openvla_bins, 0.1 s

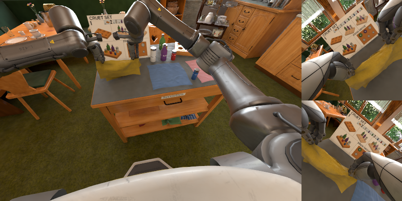R -97 -243 588, 0 62 79, -29 -75 59, 0, tips 21 64 130, 25 74 136, 7 75 134, -11 72 132. L -278 -211 562, 0 62 79, 15 78 -61, 0, tips 21 -64 130, 26 -76 135, 6 -69 134, -11 -71 131. Base. Camera 1252, 0 -62 -79

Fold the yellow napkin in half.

127 123 126 128 128 128 0 128 128 128 128 128 128 128 128 128 128 128 128 127 123 126 128 128 128 0 128 128 128 128 128 128 128 128 128 128 128 128 128 128 128
